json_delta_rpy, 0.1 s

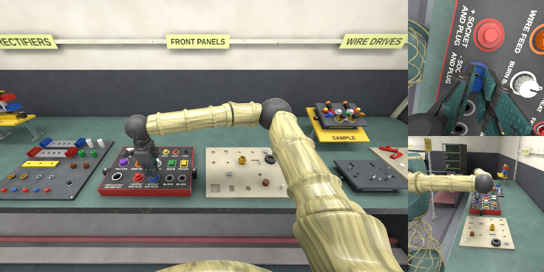R 611 112 899, 0 0 -100, 98 -21 0, 14. Base. Head -12 38. Camera 123 -18 1441, 77 -16 -61, -21 -98 0

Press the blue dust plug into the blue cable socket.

{"arm": {"grip": 0.00}}
